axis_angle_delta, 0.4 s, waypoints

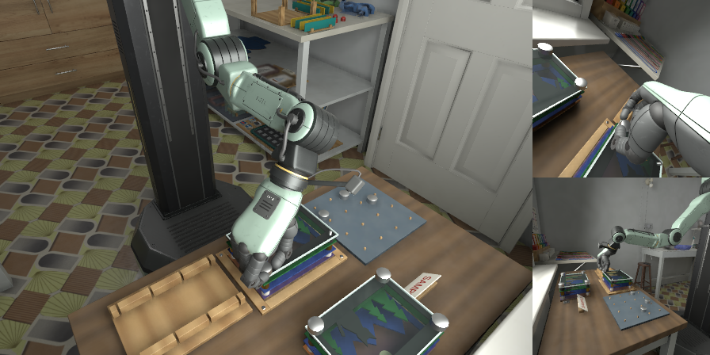R 741 -163 792, 1 0 -100, 24 -97 0, 5, tips 23 39 127, 25 74 130, 8 54 84, -13 50 75. Base. Camera 1057 -389 1304, -65 45 -61, 57 82 1

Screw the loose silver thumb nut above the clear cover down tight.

position: -0.6 -0.2 -0.3; rotation: 0.01 0.53 -0.85 0.7; gripper: 1.3; thumb: -0.4 -0.5 0.1; index: 0.3 0.5 0.0; middle: 0.0 0.0 -0.1; ring: 0.0 0.0 -0.1
base: 0.0 0.0 -0.1
